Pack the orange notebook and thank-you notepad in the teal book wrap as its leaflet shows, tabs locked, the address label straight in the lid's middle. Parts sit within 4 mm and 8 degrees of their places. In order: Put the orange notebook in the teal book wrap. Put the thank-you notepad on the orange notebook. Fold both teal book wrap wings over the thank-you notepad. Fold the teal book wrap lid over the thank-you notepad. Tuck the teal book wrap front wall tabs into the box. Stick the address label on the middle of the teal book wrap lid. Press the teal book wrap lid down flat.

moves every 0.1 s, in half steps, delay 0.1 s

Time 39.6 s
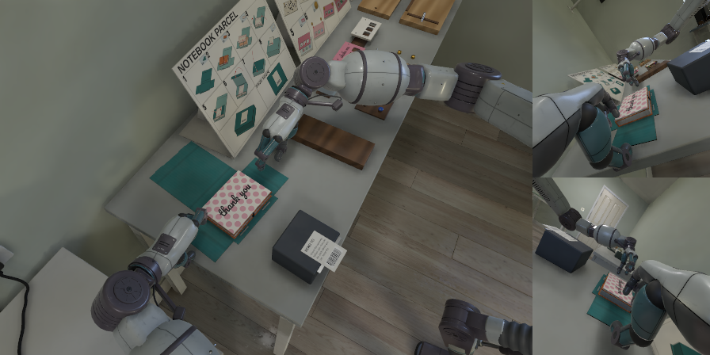C557 R508697391473589464447455429040t522517645i522600647m508554593e645671437 L465697339516589543469545417040t522483646i522401646m508446593e523683220

R497518496 L501516504
L502510502
R499502496 Lt500501500
R495500495 L503506506
R493502493t500499501 L506504511t500502500
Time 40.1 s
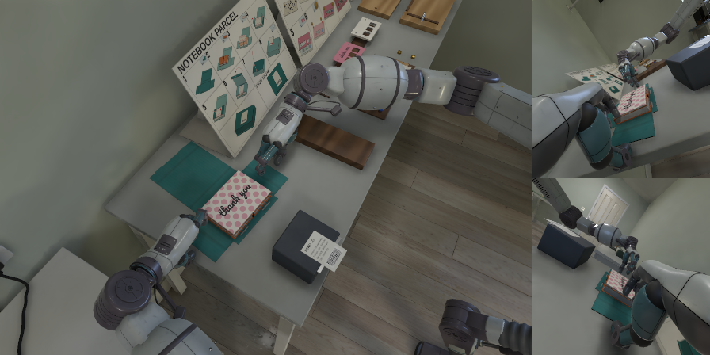C557 R508701390473589464447455428039t522518645i522600647m508554593e645673437 L465699339516589542468545417039t522482645i522401646m508446593e523684221

R491502491 L510504513
R492502489 L510504511
R492504489t501499500 L508504511t501502500
R491504491 L506504511
R493502495
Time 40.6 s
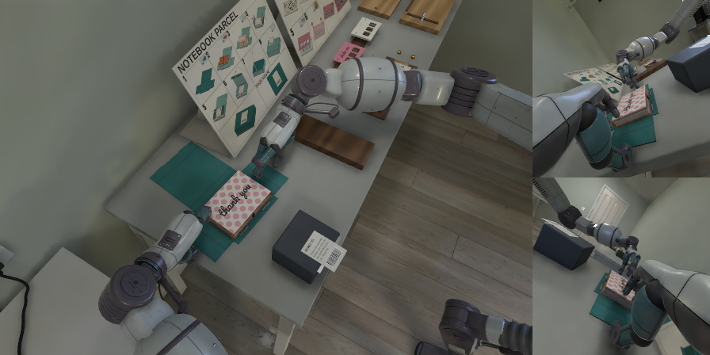C557 R506700387473589464447455428039t522517645i522600647m508554593e643673436 L467699342516589542468545417040t521483645i522401646m508446593e523685222

Rt500499500
L502504502
hold
Lt502500501
R497504496t500501500 L503504504
L503504506t502499501
R495504497
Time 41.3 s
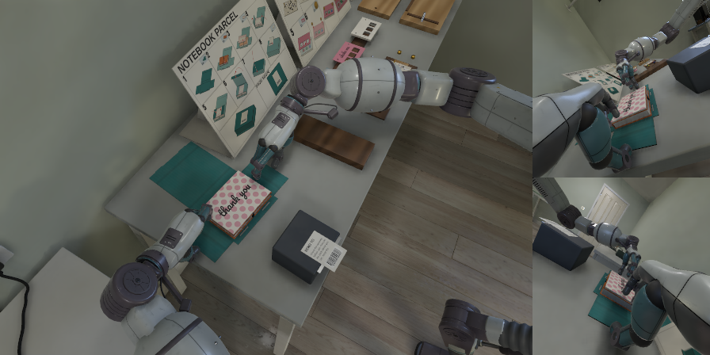C557 R505700387473589464447455428041t522515645i522600647m508554593e642673436 L468699343516589542468545417041t521484645i522401646m508446593e523685222

Rt500502500 Lt503499500
Lt503498499
Rt499503500
R497504496
R497500494t499503499 L505500505
R495496495t499503499 L505494507
R495492495 L505492507t503497499
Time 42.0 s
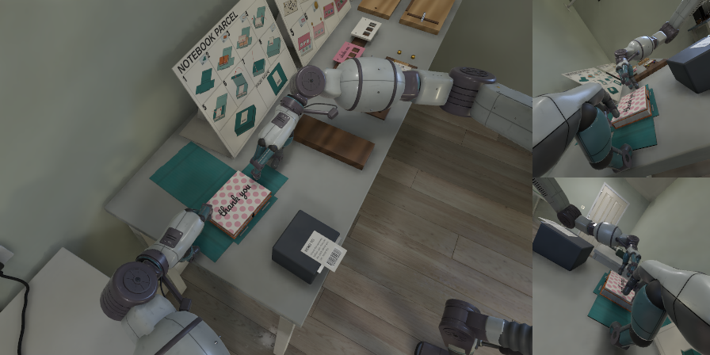C557 R505700387473590465446456428041t522515646i522600647m508554593e642673436 L468699343516590542467545417041t521485645i522401646m508446593e523685222

R497490492t499505498 L505490507
R497488492 L505488507t502495499
R495486491t499506498 L507486509
R492484487t500506498 L508484513t502494498
R490484483 L510484515
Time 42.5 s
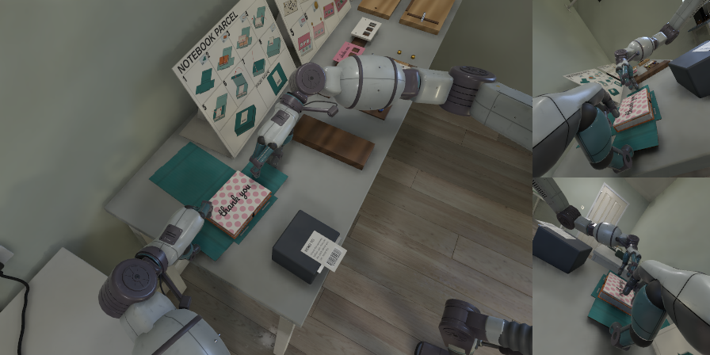C557 R505697387474590465446456428042t522515646i522600647m508554593e641672436 L468696343516590542467544417043t522486646i522401646m508446593e523684222

R487484480496500503500t500507498 L513486520t502493497
R485488478t500507498 L515488522t501494498
R482492474 L516492526
R483488480t500501499 L513488518504500501500t499503503i500499502
R499478494t500499500e499488504 L512474500508502511500t498507508i500499507
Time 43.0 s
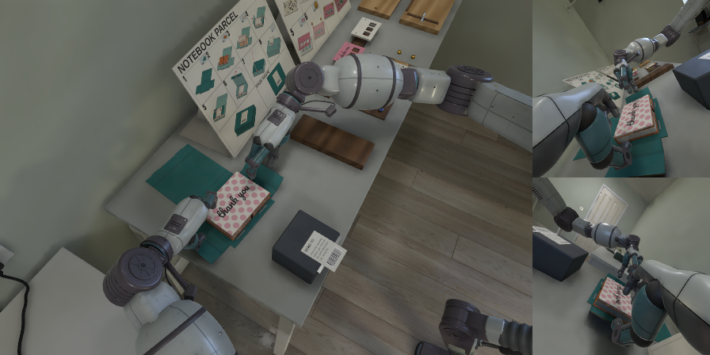C557 R502693382473589464446455429035t522521644i522600647m508554593e638671435 L471692348516589542468545417036t524479644i522401646m508446593e522683224

R515474508 L509468480511506519500t499510508i500494507
R520482511498500502500t500498501 L510476474511508523500t500509505
R516500510498500500500t500497501 L511492478509508523500t499505502i499494501
R511508508 L512504482507508523500t501503501i500496501e511508464
R511504508 L511504480507508523500t502502501
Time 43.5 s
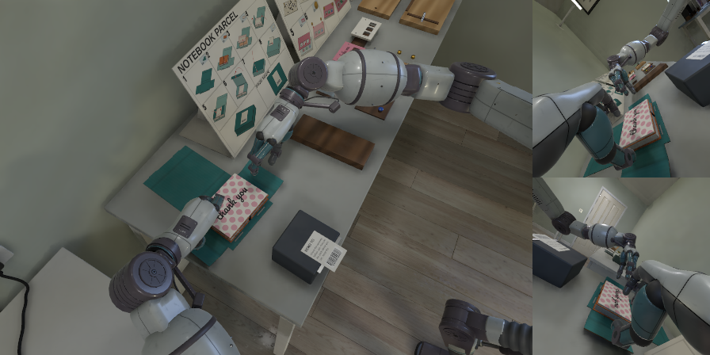C557 R504689383472589463447454429038t521519644i522600647m508554593e640669436 L474686344504587549456545422052t522491653i522393654m508446593e524685218

R513504508 L515502478507506523500t499501500
R513504506 L515502480507506521500
R508504503 L508500489504504514500
R502502502
hold
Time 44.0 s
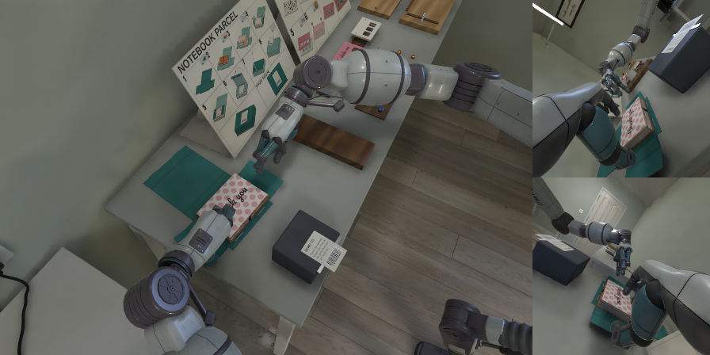C557 R507690384472589463447454429039t521518645i522600647m508554593e643670437 L476687340489583554444540427055t521493653i522390655m508446593e527687209

hold
R472506474 L521516519
R448512449502500500500e445504480 L540530537
R439520440e438504475 L531538534
R446520449e446506475 L512532516
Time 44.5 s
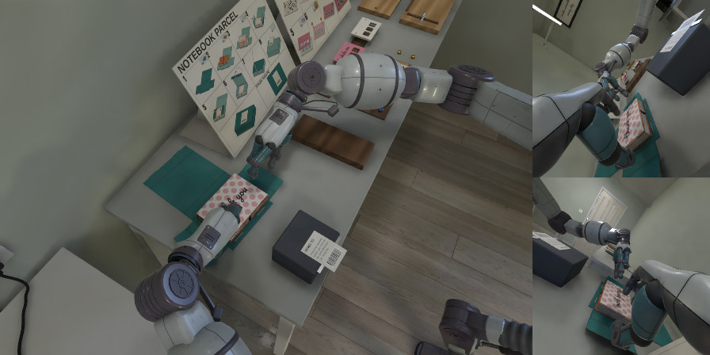C557 R502692379473589463447454429039t521518645i522600647m508554593e638671435 L481690344490584554444540427055t521493653i522390655m508446593e528689211

R467526464 L507528505
R485528482 L504524501
R493520491 L502514502
R492506489 Lt501501500
R490502487
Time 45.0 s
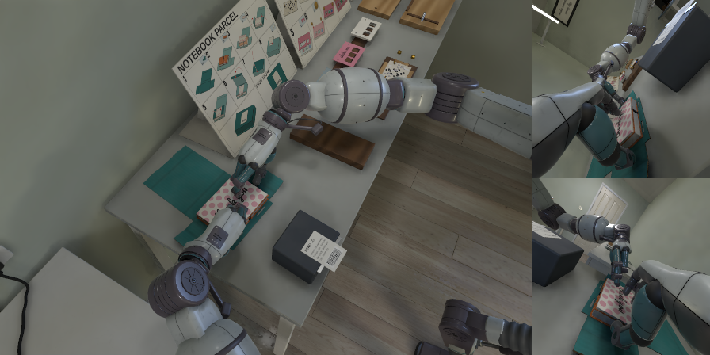C557 R493698371473589463446454429039t521518645i522600647m508554593e629673430 L483696346489584554444540427055t520493653i522390655m508446593e530692211

R490502489
R493502493t501500501
Lt503501501
hold
hold
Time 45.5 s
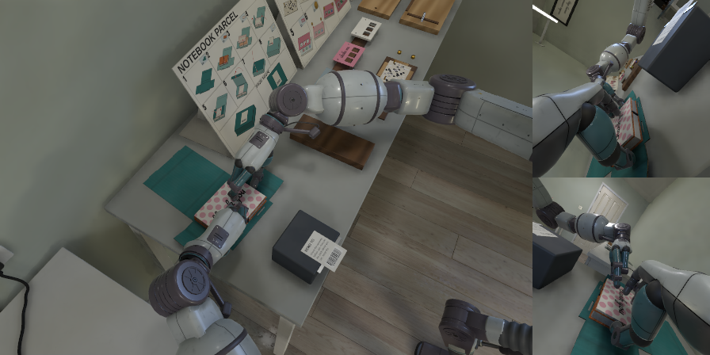C557 R492698369473589463447454429040t522516646i522600647m508554593e627674430 L483696346489584554444539427055t520493653i522390655m508446593e529692211

hold
hold
Rt500501499 Lt503502500
hold
R498502500 Lt504502500
R498502500
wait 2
R518488514
R537476531
R556478551e557482532 Lt504503500
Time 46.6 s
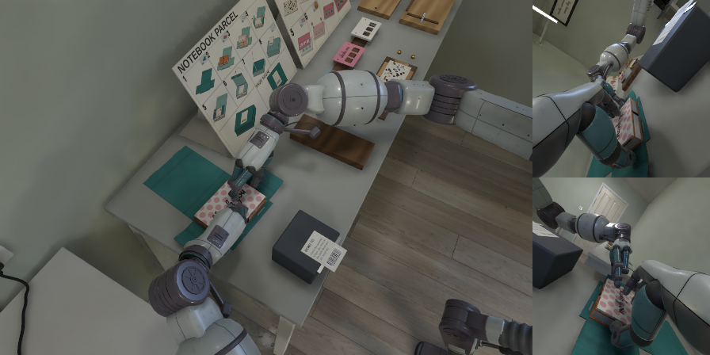C557 R493697370473589463447454429039t522517645i522600647m508554593e629673430 L482696346489584554444539427054t521492654i522390655m508446593e529692211

R563494556 Lt504503499
R553512547 Lt504503499
R536528527
R516530512
R502526502
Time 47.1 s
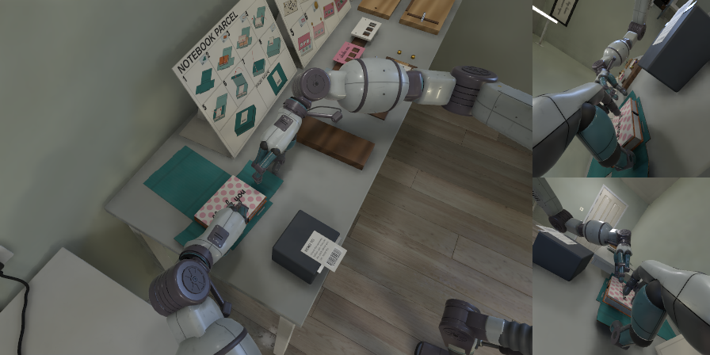C557 R507697381472589464446454429039t522517645i522600647m508554593e643672436 L483696346489584554443539427056t521494652i522390655m508446593e529692211

R495514495
R495506493 Lt505502501
R495500495502500500500
R495500495
R495496495t500500501
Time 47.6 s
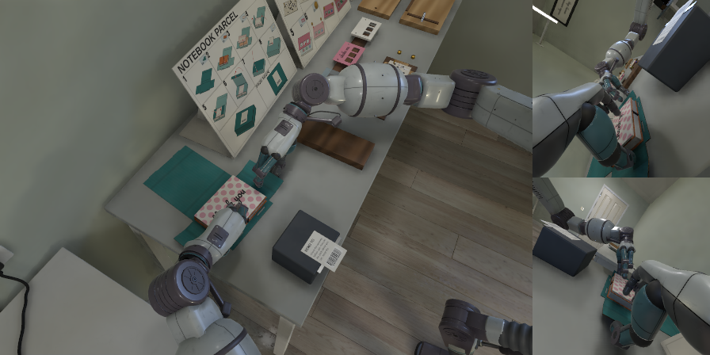C557 R507700381472589464447454429039t522517645i522600647m508554593e643674436 L482696346489584554443539427055t521493653i522390655m508446593e529692211

R495492493
R493488491
R490486489 L500504498502502500500
R490486487t500501499e490490501 L501488494505502507500
R490488487 L498470484506504515500
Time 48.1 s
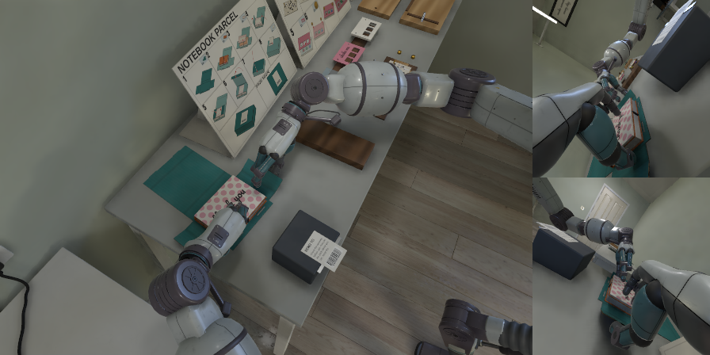C557 R505698379472589464447455429041t522516646i522600647m508554593e642673435 L483696346489583554443539428055t522493653i522390655m508446593e529692211

R492488487 L483472452509506523500t499500500e508492454
R490490487t500501500 L471490421512506527500t497499500e519498437
R490496485 L472516419512506527500t496499500e531512435
R490504485 L483530440512506525500e533520449
R495520493t499501500 L499536466511506519500
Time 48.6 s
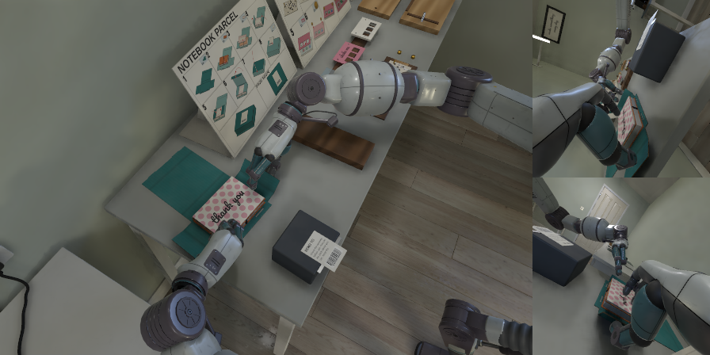C557 R503695375472589464447455429040t522517645i522600647m508554593e639672435 L477692333475574562432532434056t523494653i522390655m508446593e533692199

R498530500 L510530486508504511500
R500524502 L510518497503502506500t500499500
hold
hold
hold
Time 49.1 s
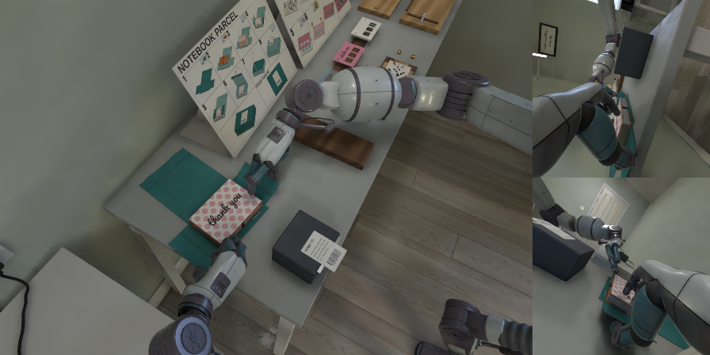C557 R502700375472589464447455429039t522517645i522600647m508554593e638674434 L478698328470568567427529438056t521494653i522390655m508446593e538697194

hold
Lt501499500
hold
R500498500t501499499
hold
hold
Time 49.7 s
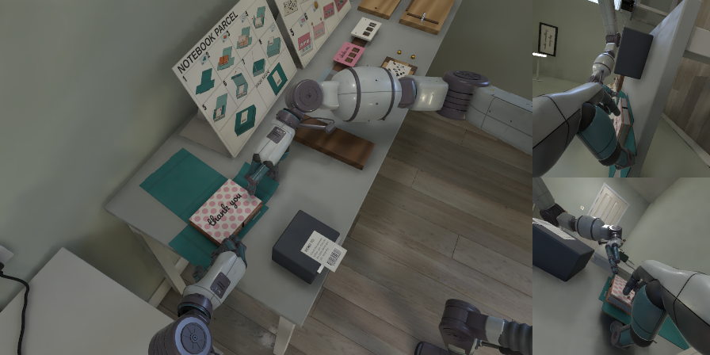C557 R502700375472589464447455429040t522517645i522600647m508554593e638674434 L478698328470568567427529438055t521493653i522390655m508446593e538697194

hold
L490500489502502500500
Rt500500501 L481502479504506497500t502500500
L487510478504506497500t501501500
L496516486504506497500
Rt500501500 L501514494504504497500t499500500
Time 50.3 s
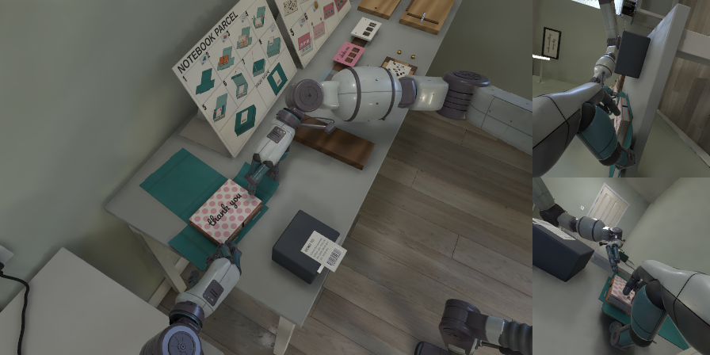C557 R502700375472589464447455429041t522516645i522600647m508554593e638674434 L475699325473567569425531441055t522493653i522390655m508446593e539697194

Rt499501500 Lt499500500
hold
L500498500
L502498502
R500502500 L506498511
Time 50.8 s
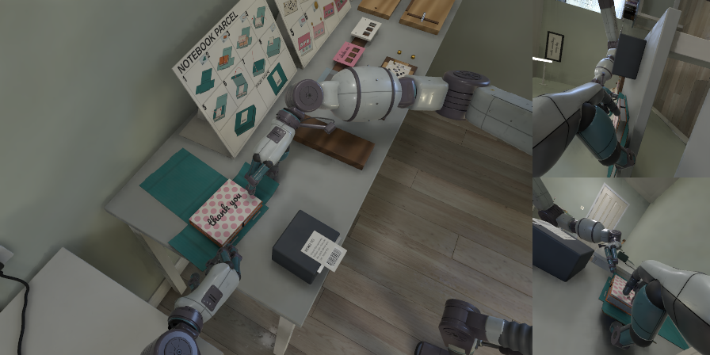C557 R502700375472589464447455429040t522517645i522600647m508554593e638674434 L476700324475566570425532443055t521493653i522390655m508446593e540698194

R500502500500502500500 L511498521
R498502500t500501499 L511492521498498500500
L507486517
R497500496 L504482516496498503500
R495500495 L507484517496496503500
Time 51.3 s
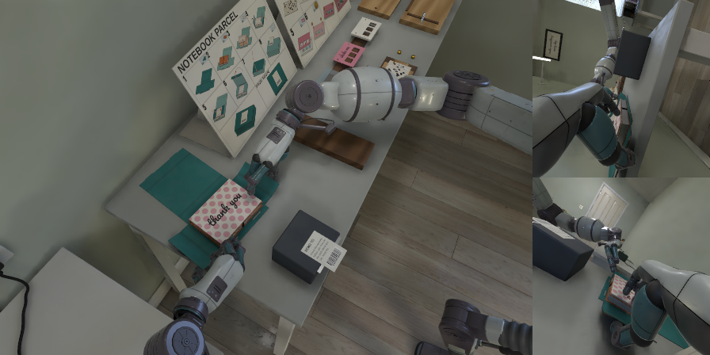C557 R502700375472589464446455429039t522517645i522600647m508554593e638674434 L478698328474567570425532441055t521493653i522390655m508446593e539698196

R495500493 L508492517e494490499
R493500491 L512500516498498502500e496496501
R492498489t501500501 L513504518e499502504
R492500489 L513506518
L508504511
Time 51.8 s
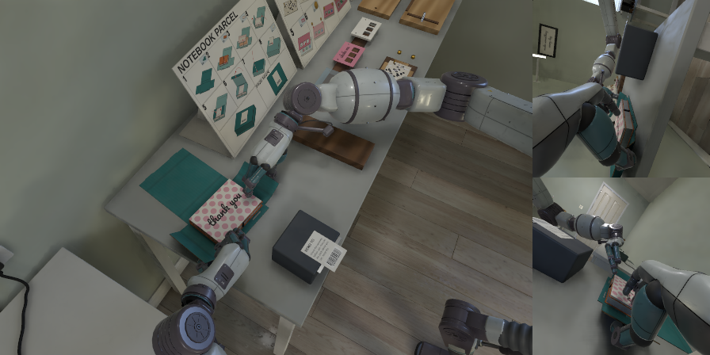C557 R500700373472589464446455429040t522517645i522600647m508554593e637674433 L480697333471568567426529439056t521494653i522390655m508446593e537697196

R498500498 L505502503
Lt500498500
hold
Lt500497500
R500500498t499501499 L505490503505502507500
